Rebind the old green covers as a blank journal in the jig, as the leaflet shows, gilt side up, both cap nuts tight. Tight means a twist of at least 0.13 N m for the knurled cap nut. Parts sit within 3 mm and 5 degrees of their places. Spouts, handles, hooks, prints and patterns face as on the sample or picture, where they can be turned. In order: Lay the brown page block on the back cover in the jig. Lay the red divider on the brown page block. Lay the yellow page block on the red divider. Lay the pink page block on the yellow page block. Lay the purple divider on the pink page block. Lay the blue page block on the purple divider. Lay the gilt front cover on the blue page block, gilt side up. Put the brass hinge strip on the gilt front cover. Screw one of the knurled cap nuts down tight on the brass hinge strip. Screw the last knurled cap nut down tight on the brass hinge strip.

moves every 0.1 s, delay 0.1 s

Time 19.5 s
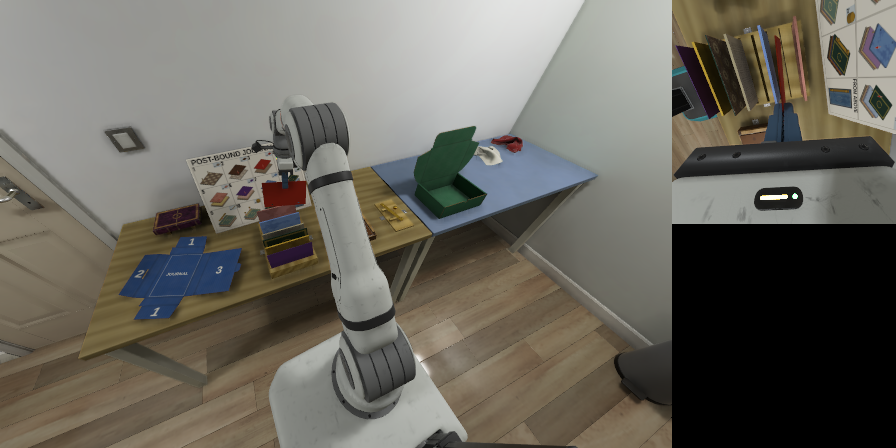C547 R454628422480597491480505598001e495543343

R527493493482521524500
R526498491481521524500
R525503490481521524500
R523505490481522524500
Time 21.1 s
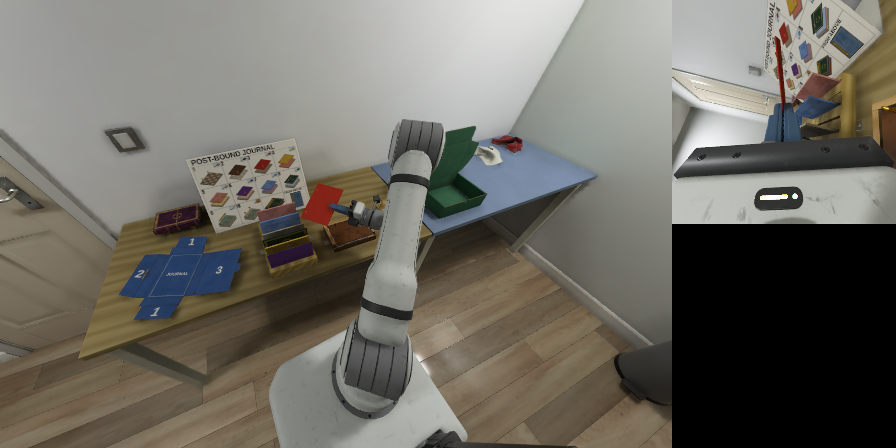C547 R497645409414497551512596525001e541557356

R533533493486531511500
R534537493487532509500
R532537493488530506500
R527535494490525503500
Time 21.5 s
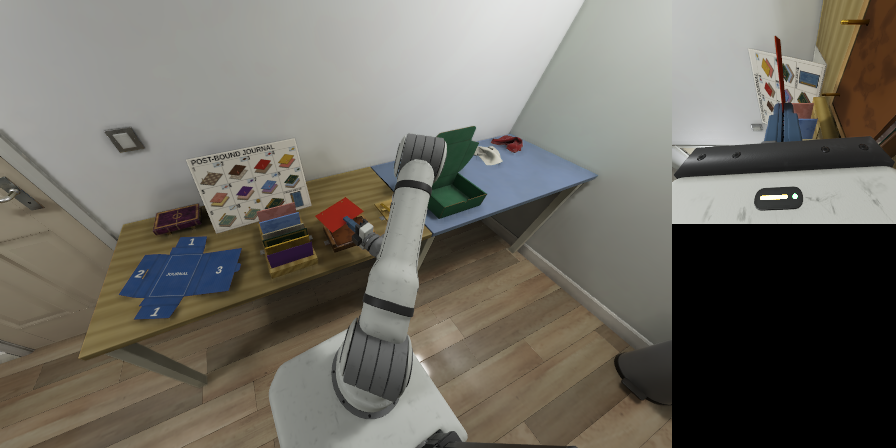C547 R511660405445501584503600501001e545567361

R519527496493518501500
R512518498496511500500
R505508499498505499500
R501502500
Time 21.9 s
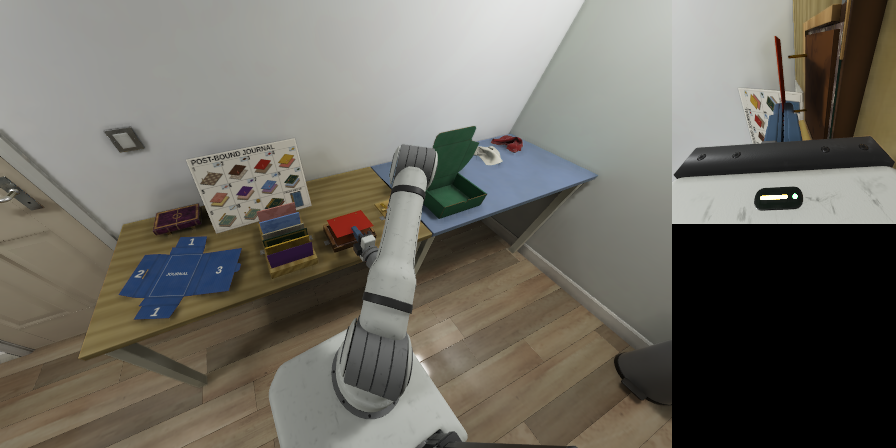C547 R517669404462507592502600494001e545573364

hold
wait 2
R500500500
R501501500
R501502500500501500500
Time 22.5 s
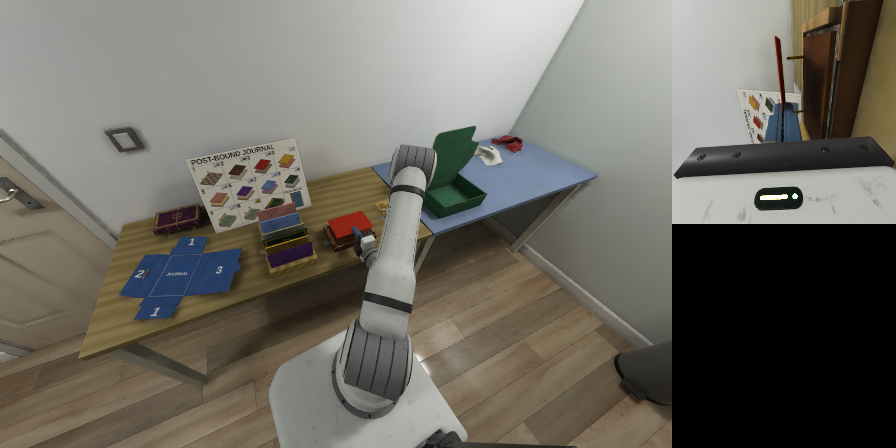C547 R517669404462507592503600494001e545573365

R501503499
R500504499499501500500
R500505500498500500500
R500506500497500499500
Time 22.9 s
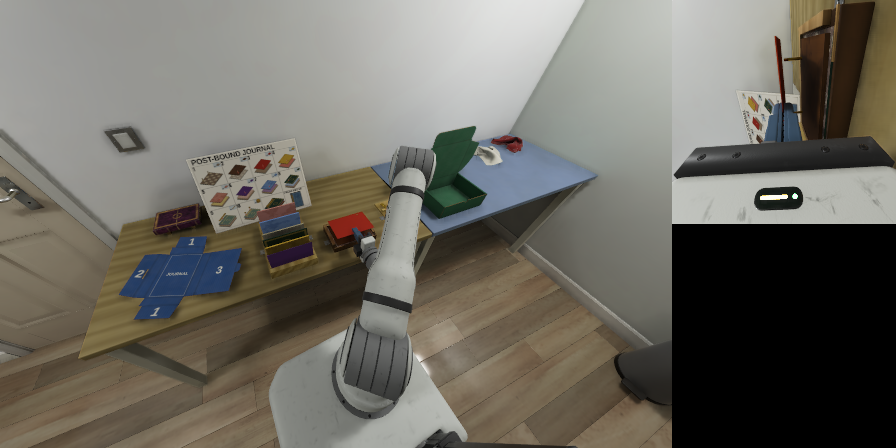C547 R518670404463508593503600493001e544574365

R500506500496500498500
R500505500
R500503500498500499531
R500502500
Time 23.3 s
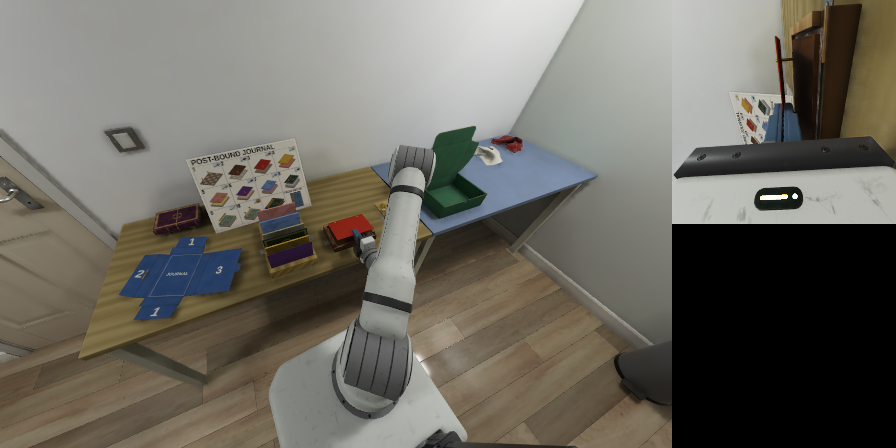C547 R518673404463512592505599489001e544574365

R500500500499500500500
R500500500
hold
hold
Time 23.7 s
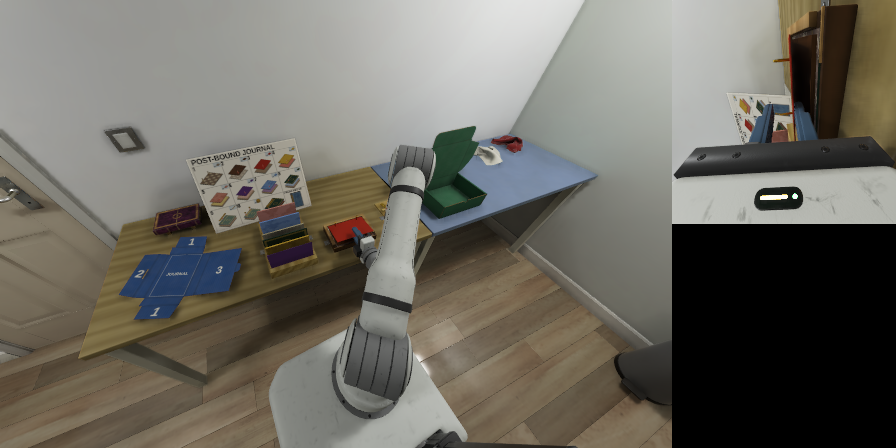C547 R518673404463514592505599487032e544574365

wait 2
R501500498
R502500494500500500497
R504499489
R505498485500499500494
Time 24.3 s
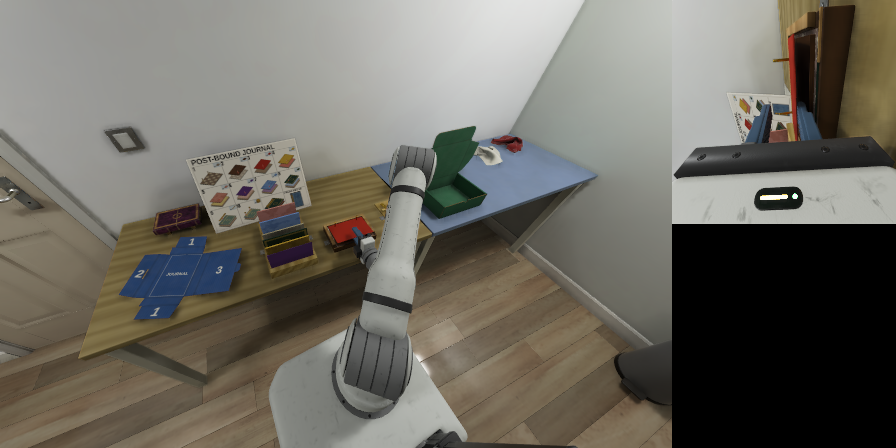C547 R518673403463514592505599487032e546574364

R504491483501496500494
R500483483501492500500
R492471486502484500500
R483463488504476498500
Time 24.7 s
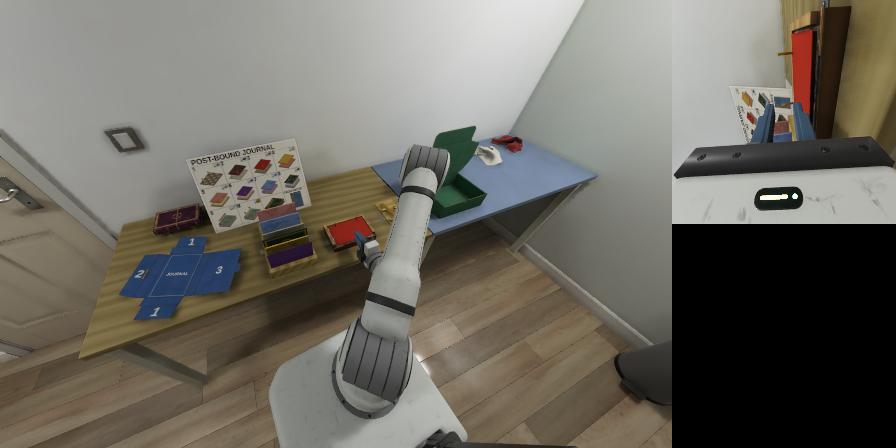C547 R519668396456513589506599488023e553567358

R475464490505470494500
R470469490505466490500
R469476491506465487500
R471482491507466484500
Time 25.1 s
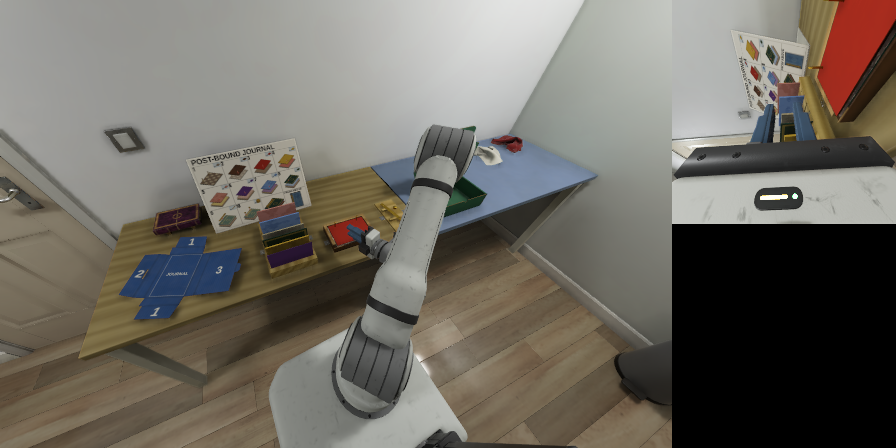C547 R508654391423514562519598501023e550551348

R473488492508467482500
R474490492509468480500
R475493492509469479500
R476494492510470479500
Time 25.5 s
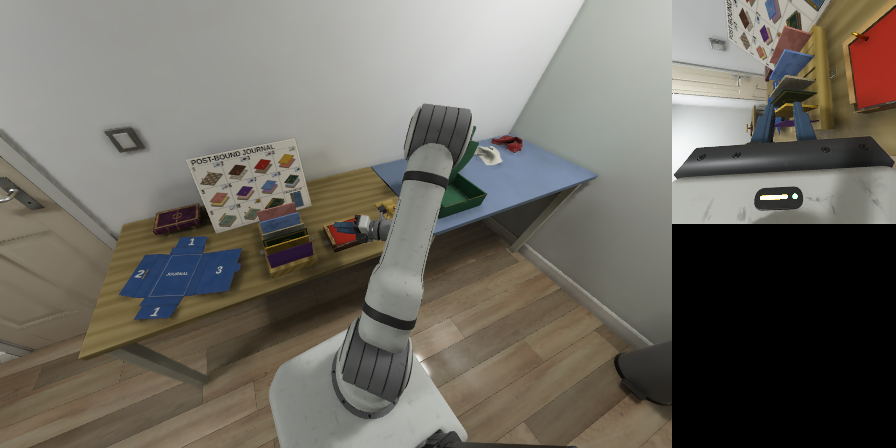C547 R497649387409533523539588527023e538541342

R477496493511470479500
R479497494511471479500
R479498495512472479500
R479499495513472479500
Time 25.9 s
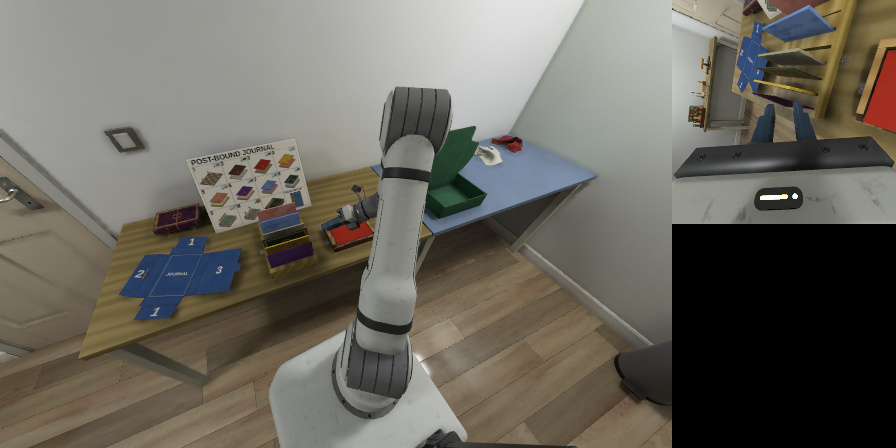C547 R487647385420560493545568558023e525535337

R479501496514472479500
R479501496514472479500
R479502496515472480500
R478503497515471481500
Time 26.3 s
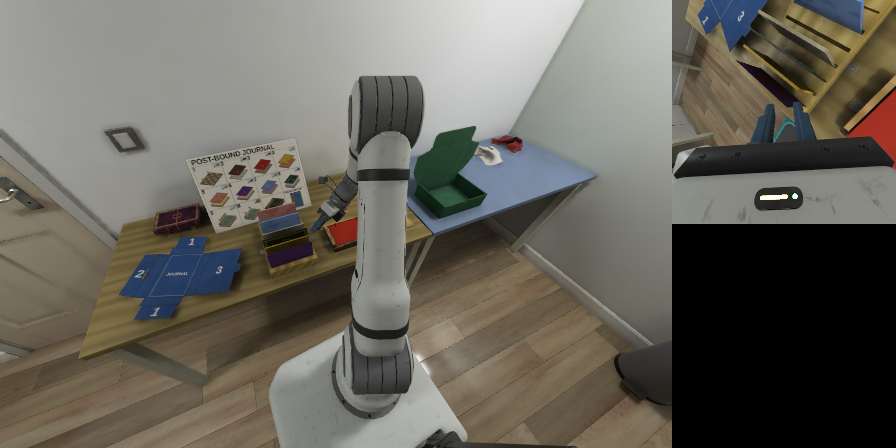C547 R478648383449584480531540586023e512531331

R477504498516471482500
R476506498516471483500
R475509497516470484500
R474513496515471486500
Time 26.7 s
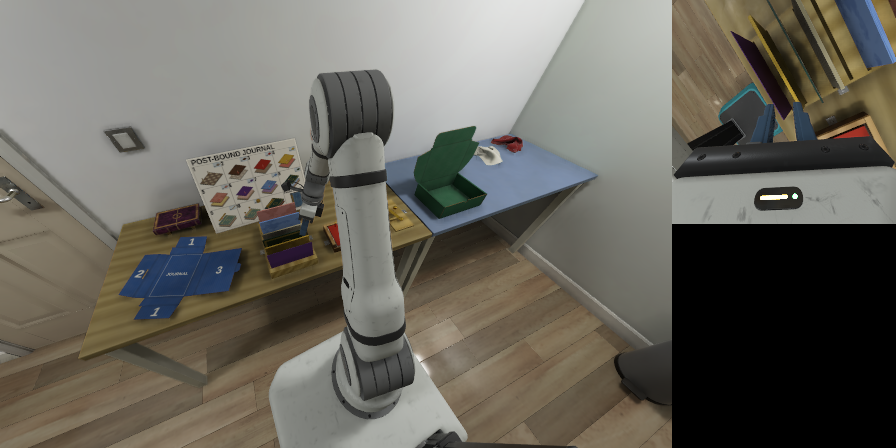C547 R469650382477596485502516599023e503529327

R475518496512475489500
R478522495508480491500
R484525496505488495500
R490524496502495498500
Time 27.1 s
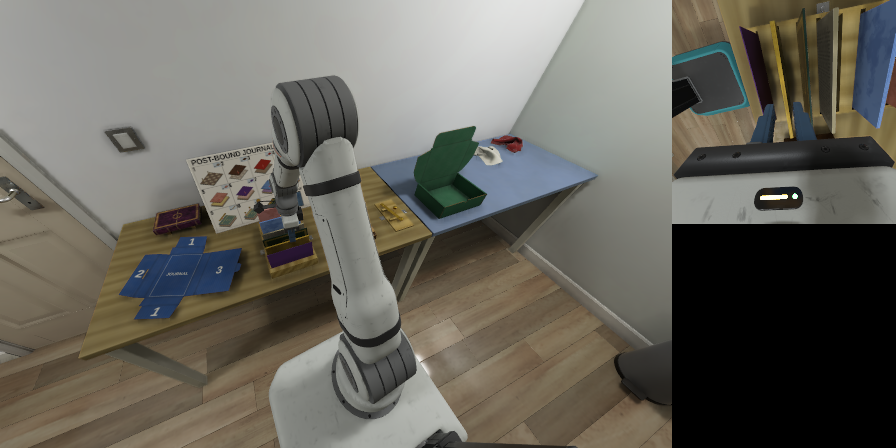C547 R458658380499600499464501593023e489533326

R495519497
R497512498500500500500
R498505499
hold
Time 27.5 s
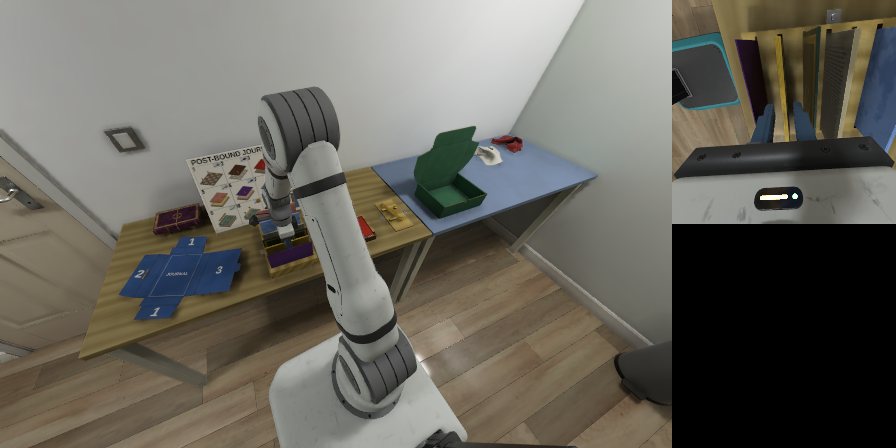C547 R455665379500600500462500593023e487535329

R501500500
hold
hold
hold
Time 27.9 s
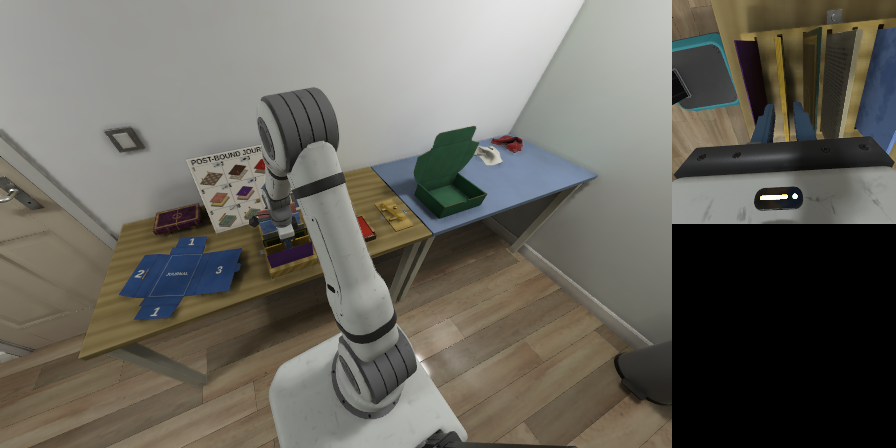C547 R455666379500600500462500593023e487535329

R500500500500500500494
hold
R500500500500500500494
R500500500500500500494
R500499500500500500495
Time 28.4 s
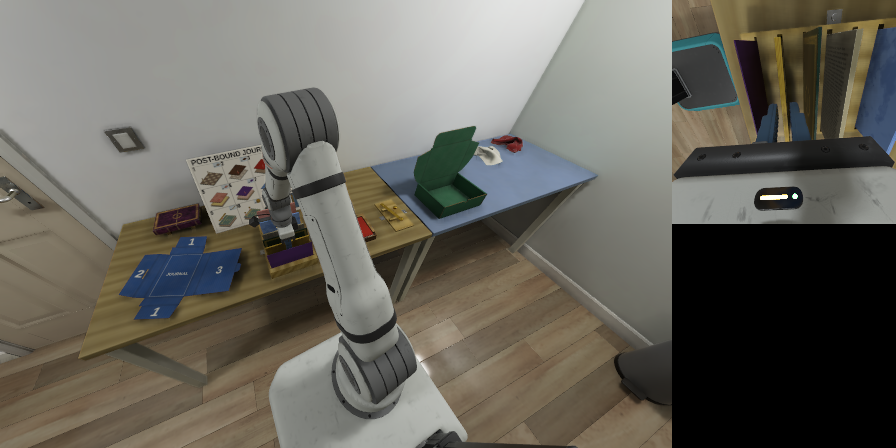C547 R455666379500600500462500593015e487535329

R500499500500500500496
hold
R500500500500500500497
hold
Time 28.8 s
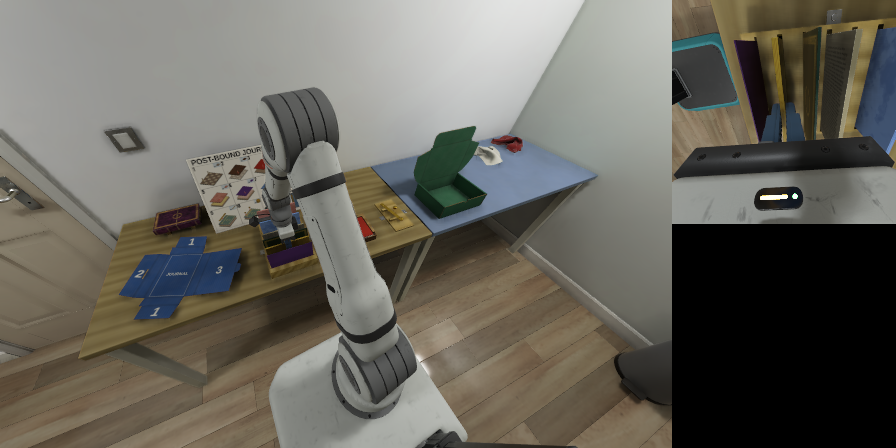C547 R455666379500600500462500593005e487535329

hold
R500497499500500500504
R500491499
R500481500
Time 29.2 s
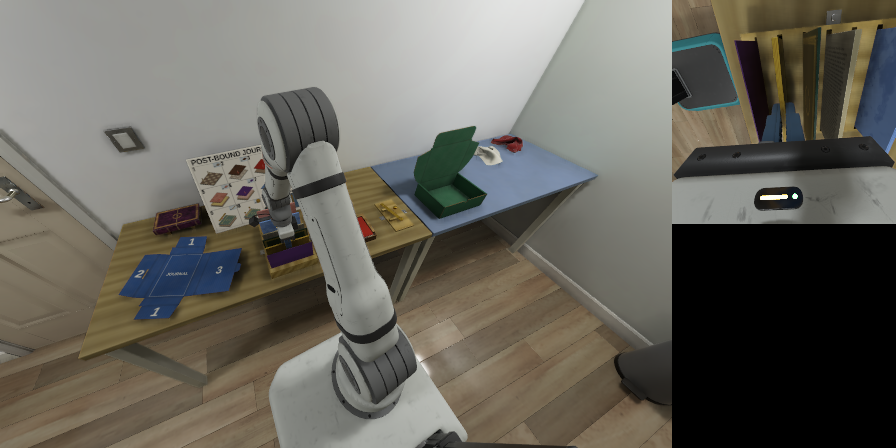C547 R455664379500600500462500593005e487535328

R501470501
R504461502
R508455503
R514453505499502501500
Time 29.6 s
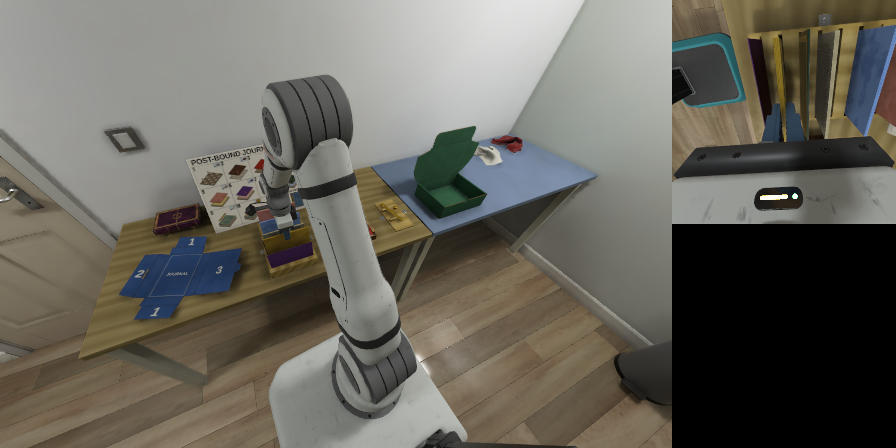C547 R456651380500600500462500593005e491530323

R521455508498505503500
R525461509495510506500
R526471508491517510500
R525483507487523514500
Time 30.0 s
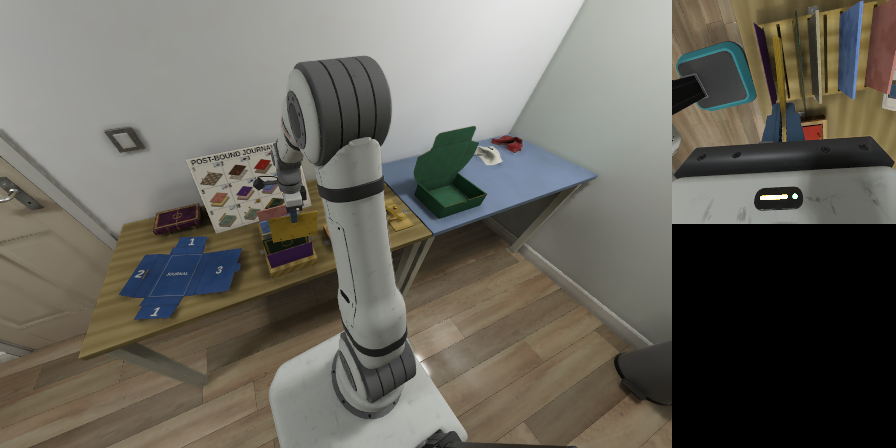C547 R467632383490599493477504597005e503524315

R524493505484526517500
R522500504482528520500
R520504504481528521500
R519506504481527522500
